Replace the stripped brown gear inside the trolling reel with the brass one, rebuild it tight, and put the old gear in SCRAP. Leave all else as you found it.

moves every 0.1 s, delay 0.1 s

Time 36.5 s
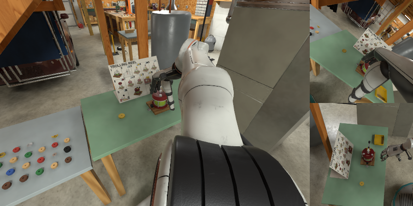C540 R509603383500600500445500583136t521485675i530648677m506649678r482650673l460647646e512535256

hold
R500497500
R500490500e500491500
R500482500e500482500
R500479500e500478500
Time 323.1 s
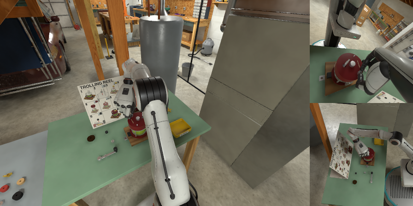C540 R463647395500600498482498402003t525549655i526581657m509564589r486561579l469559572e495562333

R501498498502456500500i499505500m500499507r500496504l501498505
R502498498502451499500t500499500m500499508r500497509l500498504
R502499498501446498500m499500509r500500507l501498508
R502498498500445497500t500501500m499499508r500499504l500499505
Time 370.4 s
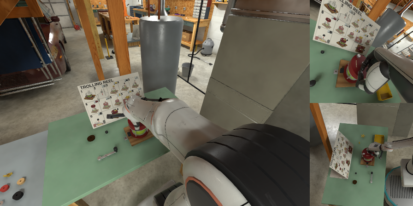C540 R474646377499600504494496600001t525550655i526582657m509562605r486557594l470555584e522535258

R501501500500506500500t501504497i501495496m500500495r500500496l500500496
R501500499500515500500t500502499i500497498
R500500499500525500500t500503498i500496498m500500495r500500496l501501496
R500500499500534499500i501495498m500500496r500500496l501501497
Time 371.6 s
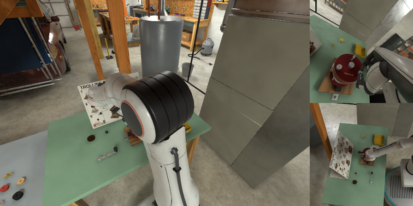C540 R475646376505600502599495512002t523549655i526581657m510564591r486559582l469558574e499538292

R499501501499555501500
R499501501498548501500
R500501501499538501500
R500501501499522501500
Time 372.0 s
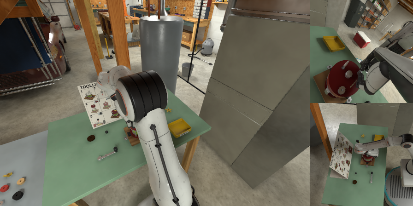C540 R474646375505600498577495436001t523550655i526581657m510564589r486560580l469559572e492546310

R501501500499508501500
hold
Rt503510496r499501499
Rt502508497i501493497
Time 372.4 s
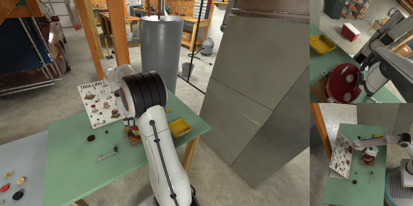C540 R474646375504600497562495422001t523550655i526581657m510564589r486561580l469559572e493548314

R501500500t501503499i501497499r500500499
R501500500500498501500t500499500i500501500r501499500
R502500500500486501500t500498500
R502499500500471500500t500497500i500502500
R502498499500458500500t500497500i500503500
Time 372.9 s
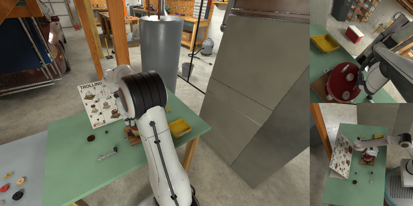C540 R474647376504600497573495432003t523548655i526582657m510564589r486560580l469559572e492547313

R501497499500449500500i499505500m500498507r500497504l501498505
R501497499501446500500t501499500m500499508r499498509l500498504
R501498499501443500500t501500500m499500509r499499507l501498508
R502499499501444500500m499500509r500500504l501499504
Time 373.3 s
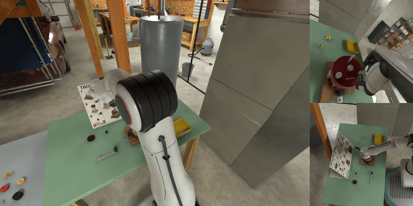C540 R475646376504600500600496503007t524546655i525587657m509562596r486557586l469557576e496540298

R501499500501445500500r500500503
R501498499501448500500i500499499m500499504r500500503l500500502
R501498499501450500500m500500502r500500503
R501499500501454501500r500500503l500500502
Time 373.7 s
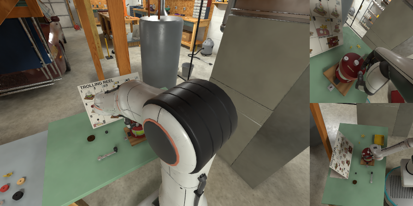C540 R474646376503600503565496575007t524546655i525587657m509561604r486558590l469556581e510534278

R501500500501456501500r500500503l501500502
R499501501500459501500l501500502
R500502501500467501500
R500499501501479502500t500505499i500495500m500500501l500499501
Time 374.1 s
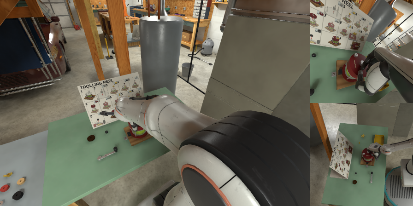C540 R474646377501600504508496600006t524546655i525587656m509562605r486558594l470556584e521535262

R501499500501490501500t500505500
R501500500t500505500i500495500
Rt500498500i501495500
Rt501502498i501496498m500501499r500500499
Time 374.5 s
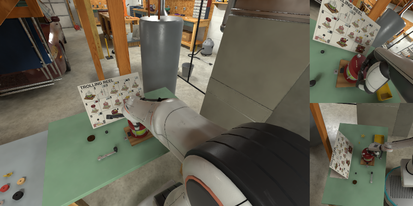C540 R474646377500600505494495600001t524550655i525583657m509561605r486558594l469555584e522535259

Rm500501497r500500497l501501497
R500501499500505501500t500505499i500496498m500500496r500500496
R500501499500514500500m500500496r500500496l501501497
R501501499500524500500t501505498i501495498m500500496r500501496l500500497
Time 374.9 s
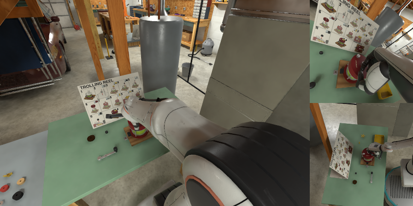C540 R474646377499600505501495600001t524550654i526582657m509562602r486558591l470556582e522535259

R501501499500533500500i501494497m500500497l500500497
R501501500500540499500t501506497m500500497r500501497l500501498
R500501500499545499500
R500501500499548499500t501508497i501493497m500501497r499501497l500501498
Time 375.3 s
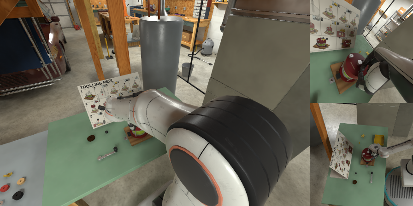C540 R474646376501600505551495586001t524549655i526582657m509562597r486559587l469557578e518534268

R500501500499550499500
R499501500499553500500t502509496i502492496m500500497r500501497l501500498
R499501500498556500500
R499501500498556500500t502511495m500500498r500501498l501501498
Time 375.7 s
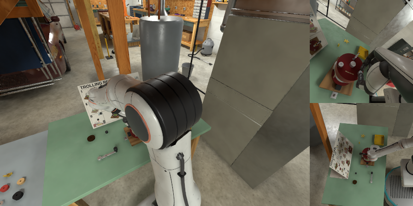C540 R474647376504600503597496524001t524549655i526581657m509563594r486559584l469558576e503536287

R499501500499556500500i501491495m500501498r499501498
R500501500499556500500
R500501501498548501500t503512494i502490494m500501498r500501498l500500499
R500501500499539501500
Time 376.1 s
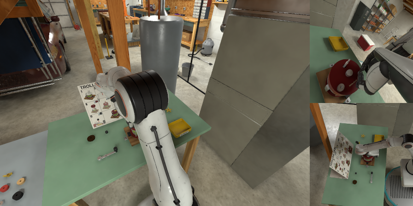C540 R474647376505600499583495444002t523550655i526581657m509563592r485560582l469559574e492544307

R500501500499524501500m500500498r500501498l500501498
hold
R501500500500501501500
hold
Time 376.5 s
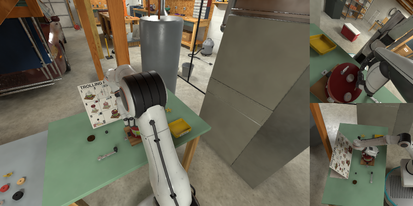C540 R474647376504600497563495422002t524550655i527582657m509564590r486561580l469560572e493548314

R501500500500500500500t502510496i501491496
Rt501504498i500496498
R501500500500499500500t500499500i500501500
R501499500500488500500
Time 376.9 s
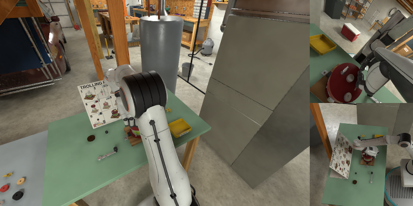C540 R474647376504600497563495422002t524550655i526582657m509564590r486561580l469560572e493548314

R502498499500473500500t500498500i500502500
R502497498500460500500t500497500i500503500
R502497498500449500500i499504500m500499504r500499502l500499502
R501497499501445500500m500499508r500500505l501497507
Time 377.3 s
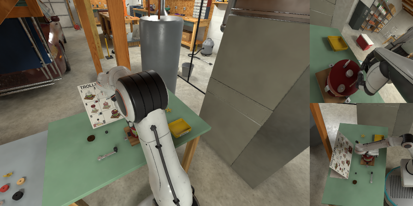C540 R475647376504600498591495459006t524547655i526585657m509564590r486561580l469560572e492545308

R501498500501444500500m500500508r500498505l501498505
R502498500501444500500m500500509r500497509l501498507
R502498499501444500500m500499507l501499506
R501498499501447500500m500500503r500501505l501499505
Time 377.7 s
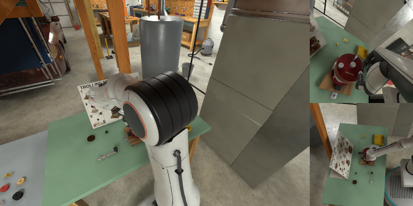C540 R475646376504600501591496542007t524546655i525587657m509562601r486558589l469556580e502537289

R501498499501451500500m499500503r500500503
R501499500501454501500
R501500500501455501500l500500501
R499501501501458501500i500501500m500500501r500499501
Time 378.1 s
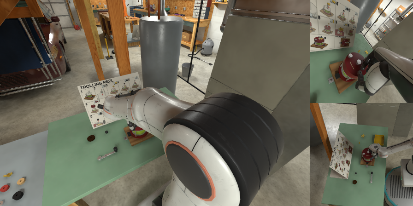C540 R474646377502600504538496592006t524546655i525586657m509562605r486558593l470556584e517534270

R500502501500467501500
R501500501501478502500t500505500i500495500
R501500501501490501500
Ri500495500
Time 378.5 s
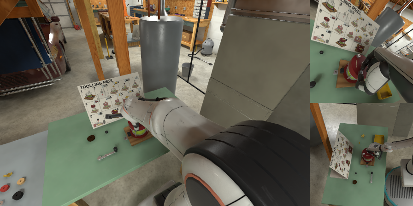C540 R474647377500600505495495600003t524549655i525585657m509562605r486557594l470556585e522535259

R501500500500500501500t501499500i501494500
Ri500498500
Rt501503498i501497497m500500499r500500499l501500499
R500501499500503500500i500497497m500500497r500501497l501500497
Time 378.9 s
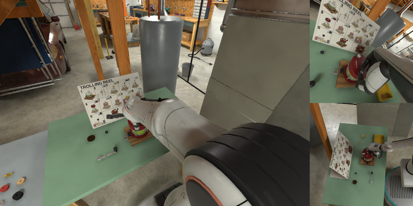C540 R474646377499600505495495600002t525548655i526582657m509562605r486557594l470556585e522535258

R500501499500511500500t500504499i500496498m500500496r500501496l501500496
R500501499500521500500m500500496r500501496
R501500499500531500500m500500497l500501498
R501500499500538500500i501495498m500500498r499501498
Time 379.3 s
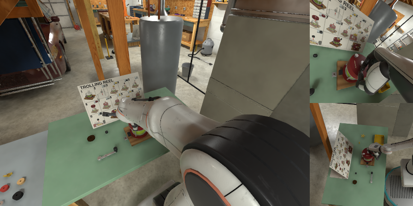C540 R474647377500600505517495598001t524550654i526582657m509562600r486558589l470556581e522535261

R500501500499542499500l500500499
R500501500499545499500t501505498i501495498m500500498r500500498l500500499
R500501500499548499500
R500501499499550499500t502507497i501495498m500500498r500501498l501501498
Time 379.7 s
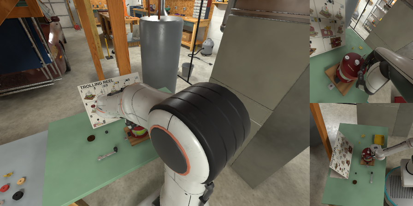C540 R474646376502600504574495567001t524549655i526581657m509562598r486558587l469557579e513534275

R499501500499550500500i501495497m500501498r500501498
R499501500499550500500t502508496i501494497m500501497r500501498l500501498
R499501500498551500500t502509496i501493497r500501498l500500498
R499501501498550500500
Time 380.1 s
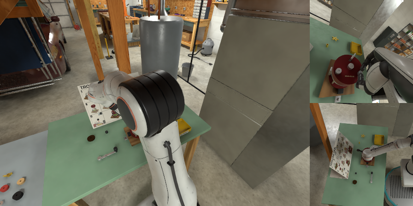C540 R474647376505600502600495496002t524549655i526581657m509563595r486559585l469558577e498539294

R500501501499542500500t502511495i501492496m500500498r499501498l501500498
R500501501499532501500
R501501500499518501500t503512495i501490496m500500497r500501498l500501498
R501501500
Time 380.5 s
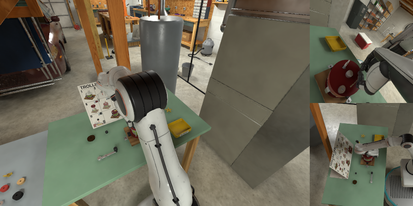C540 R474647376505600498582495443001t523549655i526581657m509563593r486560583l470558575e492545309

Rt504513494i502489495m500501498r500501498
hold
R500501500500502500500m500501498r499501498l500501499
R500501500500511500500
R500501500500519501500
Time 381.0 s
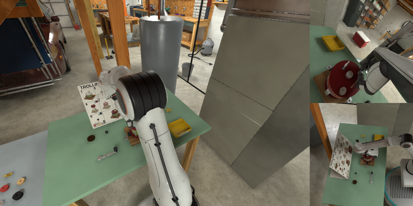C540 R474647376505600498580495441002t523549655i526581657m509564590r486561581l469559573e492546310

R501501500500514501500
Rt503510495i501492496
Rt502503499i501497499
R500502500t500499500i500501500
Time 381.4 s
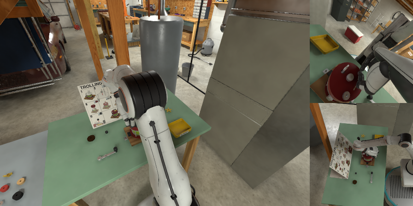C540 R474647376504600497568495427002t522549655i526581657m509564589r485561580l468560573e492547313

Rt500498500
R501501500t500497500i499502500
Rt500497500i499503500
Rt500496500i499505500
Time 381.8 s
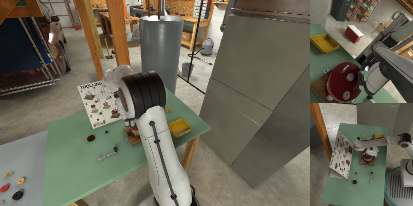C540 R474647376504600497568495427004t522547655i526582657m509564589r485561580l468560573e492548313

Rt501498500i500505500m500499503r500499502l500499502
Ri500503500m500498509r501497505l501497504
Rt502501500m500497511r501495506l501497508
Rm500499510r500498507l501499505
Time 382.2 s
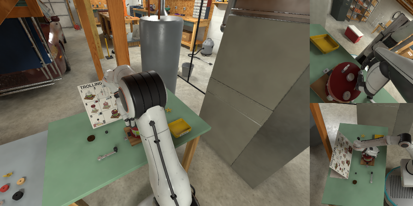C540 R474647376504600497568495427010t523544655i525588657m509563593r486560583l468558575e492548313

R501499499500498500500m500500507r500500505l501500504
R501497499500486500500m500500503r500501505l501500502
R501496499500472500500m500501502r500500503l500500502
R501496498500459500500r500500503l500500502
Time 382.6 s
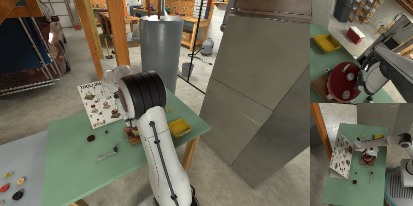C540 R474647376504600497575495434008t524545655i525588657m509561604r486557590l469557581e492547312

R501497499500450500500r500500502
R501498499501447500500l501499502
R501498500501446500500
R501498500501446500500i500499500
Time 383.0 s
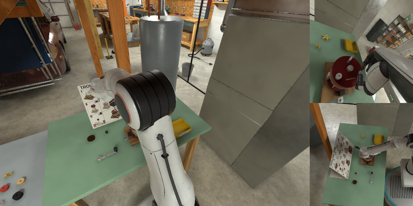C540 R475646376504600500600496498008t524545655i525588657m509562605r486557593l469556584e496540297

R502499500501448500500
R502500499501456500500
R501501499502465501500t500503500i500497500
R500501499502480501500t500505500i500495500
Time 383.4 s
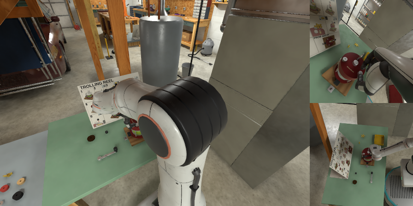C540 R474646377504600502573496568008t524545655i525588657m509562605r486557593l470556584e510534278

Ri500495500
R500500500t500504500i501494500
Rt500498500i501494500
Rt500501498i500498498
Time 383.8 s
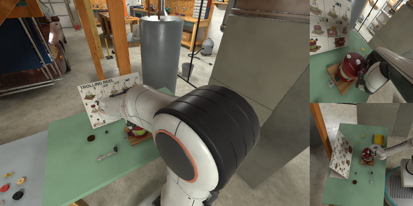C540 R474647376503600504560495580002t524549655i525583657m509562605r486557593l470556584e514534273

R501501500500502500500t501503497i501497497m500500498r500500498l500500498
R500501499500512500500t501506498i501496497m500500496r500500496l500501497
R500500499500524500500t501505499m500500496l500501497
R500500500499536500500i500496499m500500497r500501497l501500497
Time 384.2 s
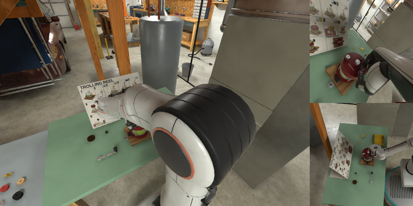C540 R474647376503600504566495575002t524549654i526581656m509562603r486557591l470556582e513534275

R500500500499545500500t502505498m500500497r499501497l501500498
R499501500499549500500t502506497i500495498m500500497l500500498
R499501501499549500500i501495498m500500497r500501497l500501498
R499501501499550500500t502507497i501494497m500500497l500501498
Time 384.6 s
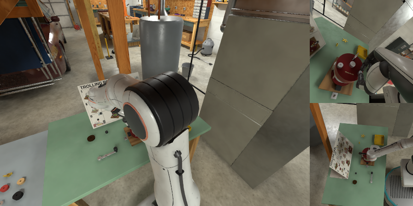C540 R475647376504600503597496522001t523549655i526581657m509562598r486558588l470556579e500537290

R499501501499548500500
R500501500499539500500t503508497i501492496m500500498r500501498l501500498
R500501500499530500500
R500501500499517501500t504509497i502491496m500501498r499501497l500501498
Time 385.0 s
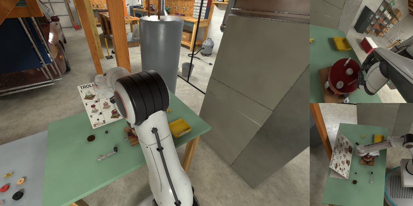C540 R474647376505600500589495454001t522549654i526581657m510562595r486559585l469557577e492544306

R501501501499506501500t505510496i502491495m500501497l500501498
hold
Rt505511496i502489495m500500498r500501498l501501499
R501501500500502500500
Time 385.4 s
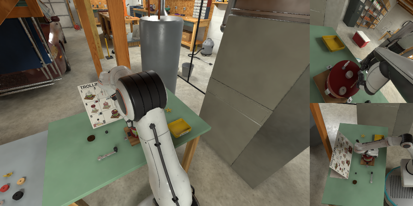C540 R474647376504600498581495441001t522550654i526581657m510563592r485560582l469558575e492546310

R501501501500511500500t505512495m500500498r500501498l500501498
R501501501500518500500
R501501501499514501500
Rt505509496i501491495
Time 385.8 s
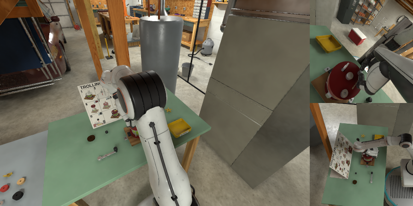C540 R474647376504600498572495431001t521550655i527581657m510563590r486561580l469560573e492547312

Rt502503499i500497499
R501502500t500499500i500501500
Rt500498500
R501501500t500497500i500502500
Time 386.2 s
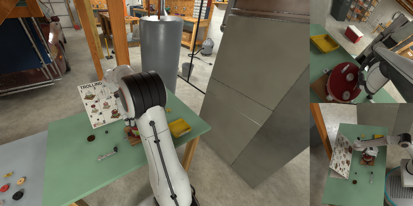C540 R474647376504600497569495427001t521550655i527582657m510563590r486561580l469560573e492548313

Rt500497500i500503500
Rt500496500i499505501
Rt500498500i499504500m500500501r500500501l500500501
Rt502499500i499503500m500499507r500500504l500499502
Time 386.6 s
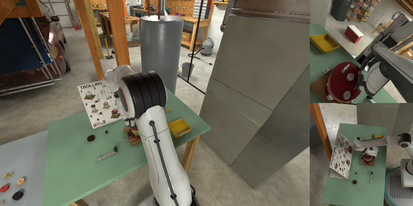C540 R474647376503600497568495427007t521546655i526585657m510563590r486561580l469560573e492548313

Rt502501500m500498510r500499506l501496505
Rt502501500m499498510r500499504l502495506
R501499499501499500500m499500508r500496506l501498507
R501495499501493500500t501500500r500497505
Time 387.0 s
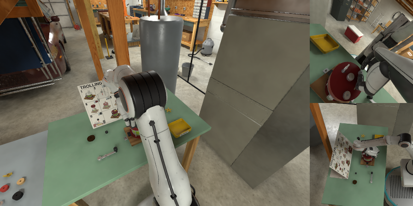C540 R474647376503600497568495427008t523546655i525588657m509561600r486560586l469556578e492548313

R500491499500486500500m500501503r500499506l500501504
R500486499500476500500r500500503
R500482499500467500500r500500503l501500502
R501479498500461499500
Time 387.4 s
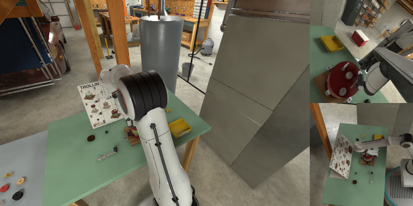C540 R474644376504600498583496444008t524546655i525588657m509562605r486557592l469556584e493545308

R501478499501459499500
R501478500501459500500
R501479501500459500500
R503482504501459499500
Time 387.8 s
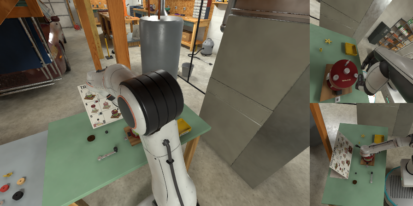C540 R474635376504600500600496501008t524546655i525588657m509562605r486557594l470556585e499538293

R506486509501459500500
R508492516501460500500
R511496523501460500500
R512498525501460501500
